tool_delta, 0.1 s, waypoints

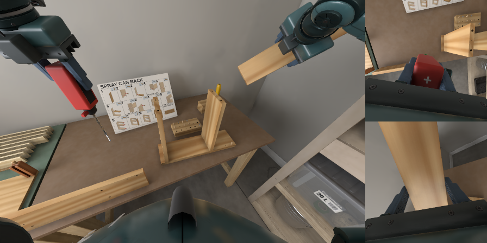R 324 92 429, 34 52 78, 45 64 -62, 75. L -253 126 272, 1 96 26, 100 -1 0, 42. Base. Head 0 42. Camera 570, 0 67 74, 100 0 0

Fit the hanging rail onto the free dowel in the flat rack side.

R501500499500501500490 L499500499501500500490 B501505490 E501500
